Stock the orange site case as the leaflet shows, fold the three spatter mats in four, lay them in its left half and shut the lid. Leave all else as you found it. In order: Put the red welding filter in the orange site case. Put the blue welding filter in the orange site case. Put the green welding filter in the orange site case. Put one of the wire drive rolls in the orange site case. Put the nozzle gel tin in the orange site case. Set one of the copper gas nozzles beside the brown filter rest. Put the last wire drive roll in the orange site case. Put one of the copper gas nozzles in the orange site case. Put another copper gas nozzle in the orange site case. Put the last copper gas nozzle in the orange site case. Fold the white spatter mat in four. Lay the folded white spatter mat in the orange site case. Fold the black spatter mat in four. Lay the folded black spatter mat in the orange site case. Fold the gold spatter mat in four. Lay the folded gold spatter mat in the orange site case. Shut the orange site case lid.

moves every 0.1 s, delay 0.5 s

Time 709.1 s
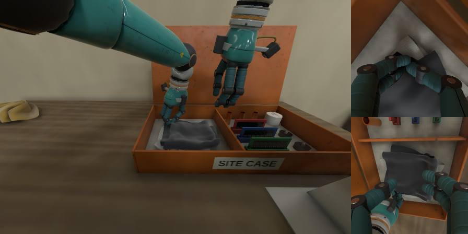C528 R530523324492598520501520402039t500471645i512528647m488527646e597458273 L497557348484597516580503561000t500504640i512493643m488492644e467482278 E500528

L501502501t500506502i500497501m500495502
L501501501t500508502i500495501m500494502
Lm500493502
Lt500507502m500493502
Lt500505501
Lm500494502
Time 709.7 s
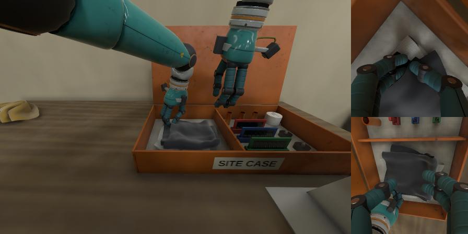C528 R530523324492598520501520402039t500471645i512528647m488527646e597458273 L497557348484597516580503561001t500509643i512489646m488491645e467482278 E500528

Lt500504501m500494502
L500501500
Lt500502501m500494501
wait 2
Lm500497501
Lt500501501m500498501
Lm500499501
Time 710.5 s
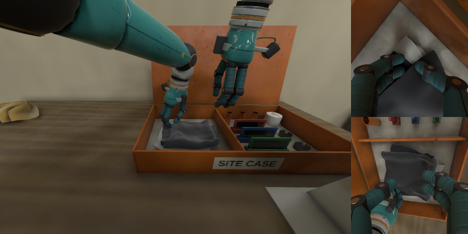C528 R530523324492598520501520402039t500471645i512528647m488527646e597458273 L497557348484597516579503561016t500518645i512485647m488485646e468483277 E500528

L502501501m500500501
Lt500501500
L502501501t500501500m500501500
Lm500502500
L501502500m500503499
Lt500501500
Lm500504499
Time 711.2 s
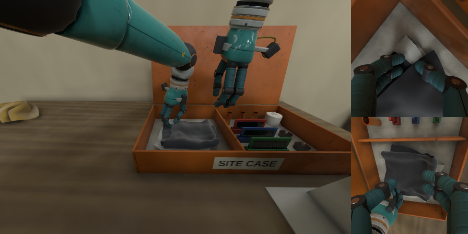C528 R530523324492598520501520402039t500471645i512528647m488527646e597458273 L497557349484597516579503561018t500518646i512485647m488481647e470483276 E500528

hold
Lm500504499e506502497
L501498500i500499500m500503499e494497503
L502491499
L501482496t500505500i500495500m500497500
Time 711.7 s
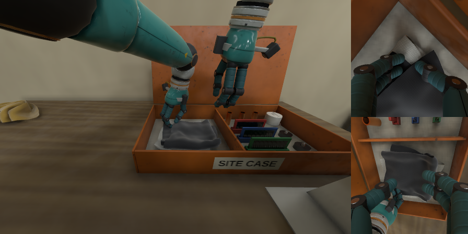C528 R530523324492598520501520402039t500471645i512528647m488527646e597458273 L498557349484597516580503561017t500517646i512485647m488481647e473484275 E500528

L500475490t500504500m500495500
L499472486500499499500t500505500i500494500m500493500
L498475485500496497500
L498480486500492495500t500503500i500496500m500495500
L498484487500490495500
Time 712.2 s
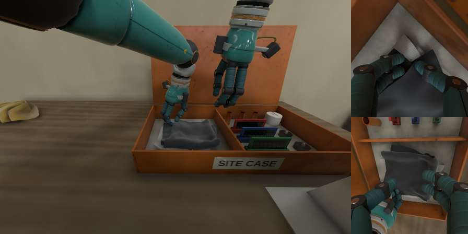C528 R530523324492598520501520402039t500471645i512528647m488527646e597458273 L498554348484597516580503561017t500518646i512484647m488485646e470482277 E500528

L498486488501490494500t500503500i500497500m500496500
L498487488501490494500
L497486489500489494500t500503500i500497500m500497500
L498486489500489494500
L498487488501489494500t500504500i500496500m500497500
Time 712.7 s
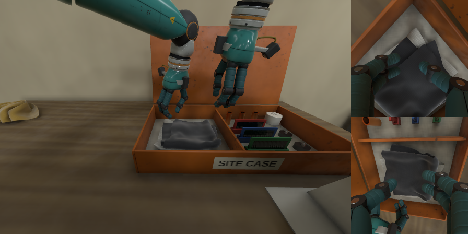C528 R530523324492598520501520402039t500471645i512528647m488527646e597458273 L497542342487598516574499567030t500524646i512477647m488477646e451469283 E500528

L498487488501489494500t500503500
L497486489501490494500t500504500i500496500m500496500
L497486489501490494500e480496498
L497486488501489494500t500503500i500497500m500497500e481496497
L497487488500489494500m500498500
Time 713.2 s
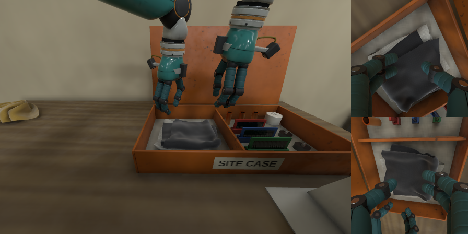C528 R530523324492598520501520402039t500471645i512528647m488527646e597458273 L496535336494599516561491579037t500528646i512474647m488473646e439463284 E500528

L498486489501490494500t500503500i500497500m500497500
L498490490500491495500t500502500
L498492492500493496500t500502500
L499493494500495497500
L500495496501497498500i500499500
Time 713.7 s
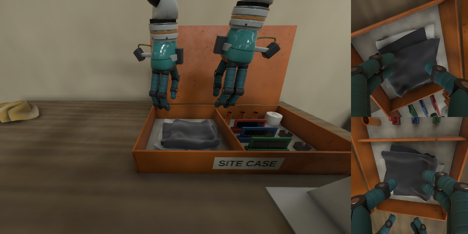C528 R530523324492598520501520402039t500471645i512528647m488527646e597458273 L495527329503598519540481590047t500533646i512469647m488469646e428459283 E500528

L500498498500498499500
hold
hold
hold
hold
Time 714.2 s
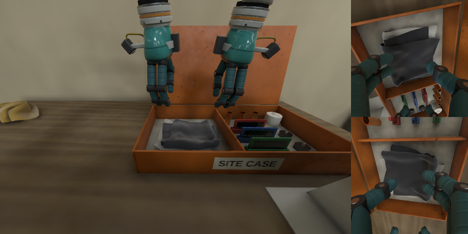C528 R530523324492598520501520402039t500471645i512528647m488527646e597458273 L494522324508597521525478594052t500535646i512466647m488466646e421456281 E500528

B500502500
B500504500
B500507500
B500510500
B500512500
B500514500
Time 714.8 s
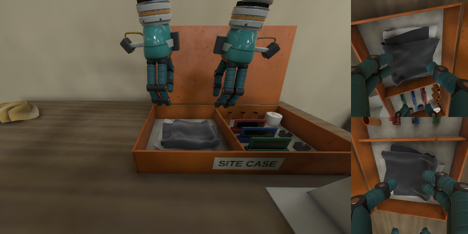C528 R530523324492598520501520402039t500471645i512528647m488527646e597458273 L494522324509597521524478594052t500535646i512466647m488466646e421456281 E500528

B500516500
B500519500
B500521501
B500523501
B500525500
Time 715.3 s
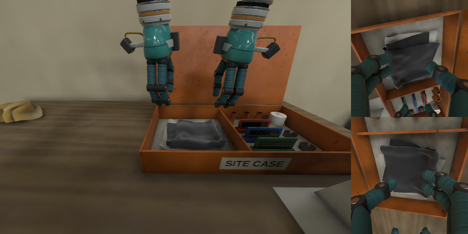C528 R530523324492598520501520402039t500471645i512528647m488527646e598458273 L494522324508597521524478594052t500535646i512466647m488466646e421456281 E500528

B500527500
B500529500
B500531500
B500532500
B500533501
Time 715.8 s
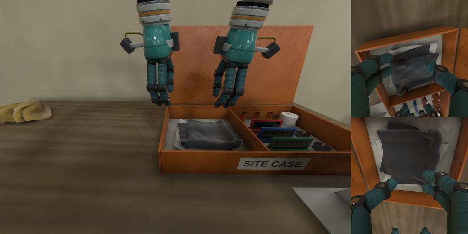C528 R530523324492598520501520402039t500471645i512528647m488527646e598458273 L494522324508597521524478594052t500535646i512466647m488466646e422456281 E500528

B500535501
B500536500
B500537500
B500538500
B500539501
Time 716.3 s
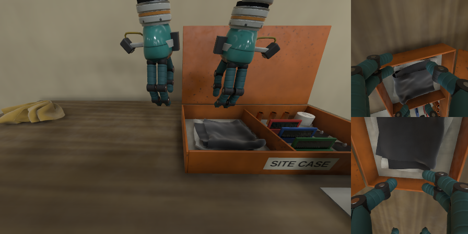C528 R530523324492598520501520402039t500471645i512528647m488527646e599458273 L494522324509597521524478594052t500535646i512466647m488466646e423456281 E500528

B500539501
B500540500
B500540500
B500540500
B500540501
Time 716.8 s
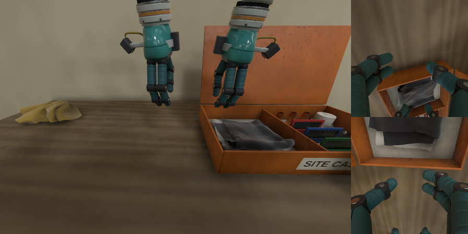C528 R530523324492598520501520402039t500471645i512528647m488527646e599458273 L494522324509597521524478594052t500535646i512466647m488466646e423456281 E500528

B500540501
B500540500
B500540500
B499539500
B499537501
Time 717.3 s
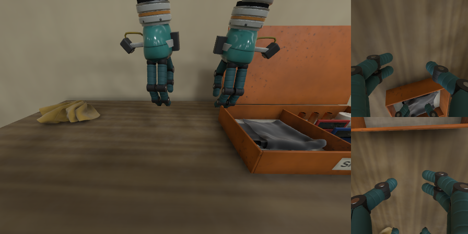C528 R530523324492598520501520402039t500471645i512528647m488527646e599458273 L494522324509597521524478594052t500535646i512466647m488466646e423456281 E500528

B500536501
B500536500
L500500501 B500535500
B500533500
B500531500
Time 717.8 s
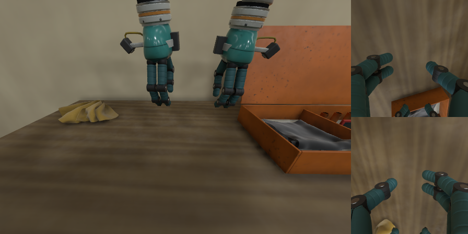C528 R530523324493598520501520402039t500471645i512528647m488527646e599458273 L494522324509597521524478594052t500535646i512466647m488466646e423456281 E500528

B500530500
B500528501
B500526501
B500524500
B500522500
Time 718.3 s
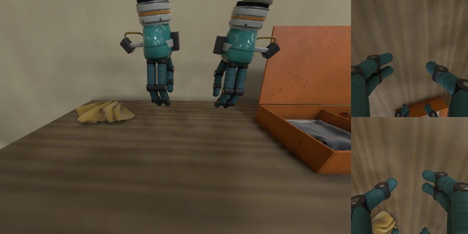C528 R530523324493598520501520402039t500471645i512528647m488527646e599458273 L494521324509597521524478594052t500535646i512466647m488466646e423456281 E500528

B500520500
B500518500
B500516500
B500513500
B500511500
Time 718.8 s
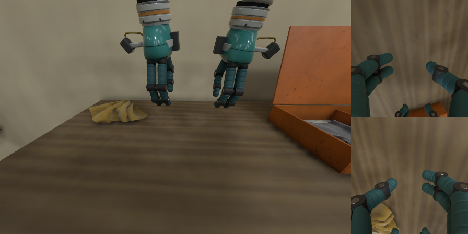C528 R530523324493598520501520402039t500471645i512528647m488527646e598458273 L494521324509597521524478594052t500535646i512466647m488466646e422456281 E500528

B500508500
B500506500
hold
hold
L501500500
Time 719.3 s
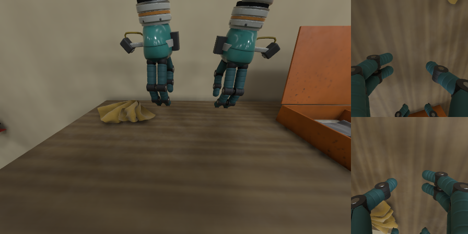C528 R530523324493598520501520402039t500471645i512528647m488527646e598458273 L494521324509597521524478594052t500535646i512466647m488466646e421456281 E500528

hold
hold
hold
R501499499 L497500501500497499500
R502498498t500499500i500501500m500501500 L493501502500493499500t500499500i500501500m500501500
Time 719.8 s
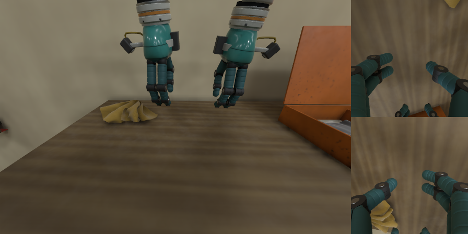C528 R530523324493598520501520402039t500471645i512528647m488527646e597458273 L494521324509597521524478594052t500535646i512466647m488466646e421456281 E500528

R502497497 L489502504500489499500
R503497496501500499500t500499500 L485502505500486498500
R503496495t500499500m500501500 L484502505500485497500t500496499i500504499m500503500
R503496495500501499500t500499500i500501500m500501500 L485502505501485497500t500498500i500502500m500502500
R504496495 L485502505501485498500t500496500i500503500m500503500
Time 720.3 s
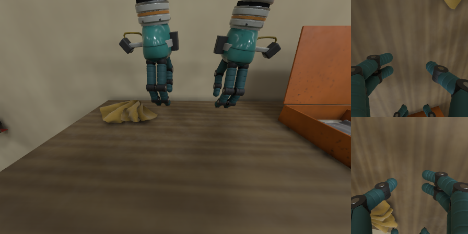C528 R530523323492598520501520402039t500471645i512528647m488527646e597458273 L493522325509597521521478595052t500535646i512466647m488466646e420456281 E500528

R504496495t500499500i500501500m500501500 L484502505500485498500t500500501i500500501m500500501
R504496495501500499500 L484502506500485498500i500501500m500501500
R503496495t500499500i500501500m500501500 L485502506500485498500t500499500
R503496495 L485502505500485498500t500499500
R503496496500501500500t500499500i500501500m500501500 L485502505500485497500t500498500
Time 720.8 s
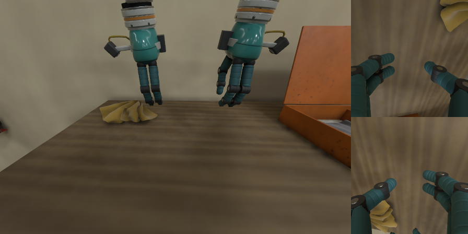C528 R532521321494598521500521402041t500470645i512529647m488529647e599456272 L486523327507597524495476597047t500532645i512469646m488469646e415457280 E500528

R504496496 L485502505501485497500i500501500m500501500
R504496495500500499500t500499500i500501500m500501500 L484502506501485498500m500501500
R503496495501500499500 L485502506500485498500t500496499i500503500m500503500
R503496495t500499500i500501500m500501500 L485503506500485498500t500498500
R504496495 L484504506501485497500t500495499i500503500m500503500
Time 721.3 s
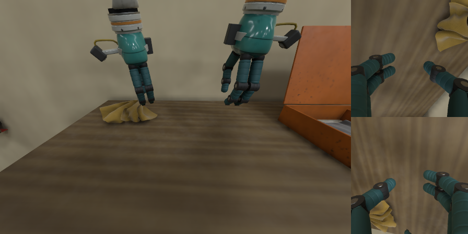C528 R534519318495597522500522402043t500469645i512530647m488530647e601455270 L477524330504597526467477591045t500531646i512470647m488470647e410457278 E500528

R504496496500500499500t500499500i500501500m500501500 L484506507501485496500t500499500i500501500m500501500
R503496496m500501500 L485508509501485496500t500501500i500501500m500501500
R503496495500501499500t500499500i500501500m500501500 L485509511501485496500t500501500i500501500m500501500
R503496495501501499500i500501500m500501500 L485511510502486495500
R503496495t500499500i500501500m500501500 L485511510502486495500
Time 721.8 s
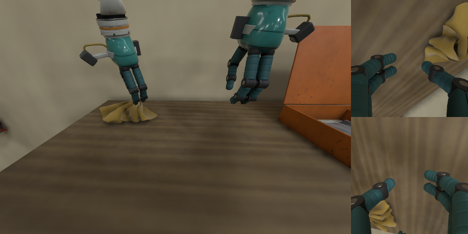C528 R536517316496597523500523403045t500468645i512531647m488531647e603453269 L469525334501596528441478578039t500528646i512472647m488472647e406458276 E500528

R504496495i500501500m500501500 L486511510502486495500t500496499i500503499m500503499
R504497496500500499500t500499500i500501500m500501500 L486510511502485495500t500498500i500502500m500502500
R504497496m500501500 L485510511502485495500t500496499i500503499m500503499e496504498
R503496495t500499500i500501500m500501500 L484511510501486495500t500500501i500501501m500501501
R503496495501501499500i500501500m500501500 L485511510502486495500t500497500i500502500m500502500
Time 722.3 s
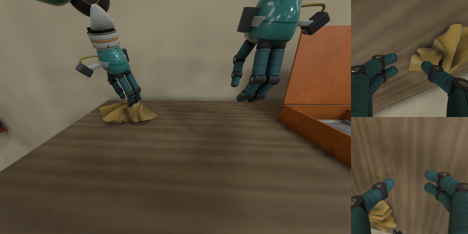C528 R537515313498597524499524403047t500467645i512532647m488532647e605452267 L460530339502595530420483558037t500527645i512474647m488474646e402461275 E500528

R504496495t500499500m500501500 L486511511502486495500t500500501i500501501m500500501
R504496495i500501500m500501500 L485511511502486495500
R503496496t500499500i500501500m500501500 L486510511502486496500t500499500i500501500m500501500
R503497496 L487510509501487496500t500501500m500501500
R503497497500500499500 L490508507501489496500t500501500
